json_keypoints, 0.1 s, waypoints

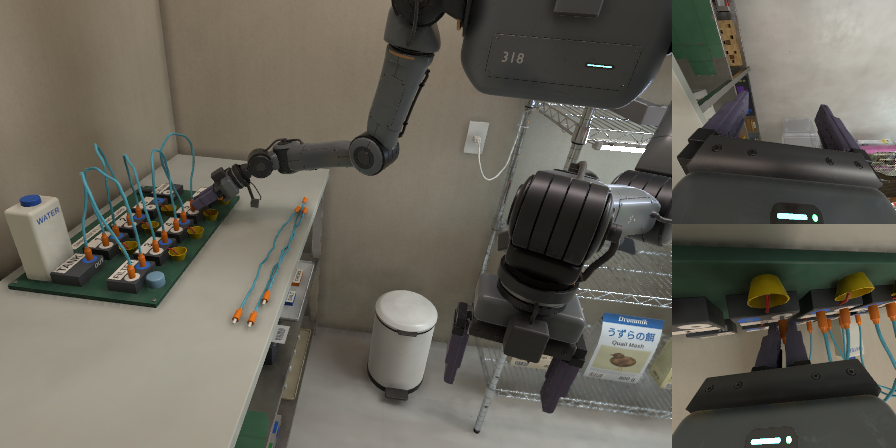R 34 -791 68, 45 -71 -54, 85 53 1, 12. L 535 -32 226, 0 0 -100, 0 100 0, 94. Base. Camera 905 -124 590, -84 -25 -48, -32 95 6
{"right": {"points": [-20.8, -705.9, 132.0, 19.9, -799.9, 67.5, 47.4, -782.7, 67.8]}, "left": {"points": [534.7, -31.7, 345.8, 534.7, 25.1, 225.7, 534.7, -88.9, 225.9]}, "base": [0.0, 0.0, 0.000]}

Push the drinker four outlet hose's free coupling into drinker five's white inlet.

{"right": {"points": [-21.5, -697.5, 110.9, 23.9, -784.6, 41.2, 40.9, -773.9, 41.8]}, "left": {"points": [534.5, -30.6, 345.5, 534.4, 26.4, 225.5, 534.4, -87.6, 225.5]}, "base": [0.1, 0.0, 0.000]}
